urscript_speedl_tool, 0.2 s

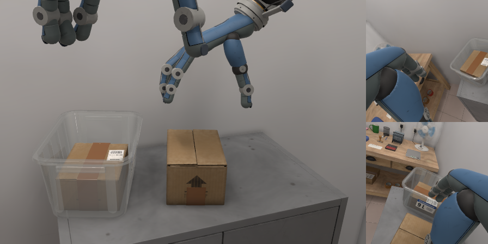R 69 316 912, -5 97 -23, -100 -7 -6, 154, tips 26 -23 193, 37 173 195, 7 174 197, -22 175 190. L -66 91 520, 0 100 0, 91 0 -42, 154, tips 26 17 196, 37 -167 198, 7 -168 200, -22 -169 194. Camera 581, 1 39 92, 100 -3 0

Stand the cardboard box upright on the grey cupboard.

speedl(in_tool([0.010, -0.004, -0.007, 0.00, 0.00, 0.00]), a=5) # right
rq_move(0) # right
set_thumb([0.000, 0.000, 0.000]) # right
set_index([0.000, 0.000, 0.000]) # right
set_middle([0.000, 0.000, 0.000]) # right
set_ring([0.000, 0.000, 0.000]) # right
speedl(in_tool([-0.001, 0.002, -0.001, 0.00, 0.00, 0.00]), a=5) # left
rq_move(0) # left
set_thumb([0.000, 0.000, 0.000]) # left
set_index([0.000, 0.000, 0.000]) # left
set_middle([0.000, 0.000, 0.000]) # left
set_ring([0.000, 0.000, 0.000]) # left
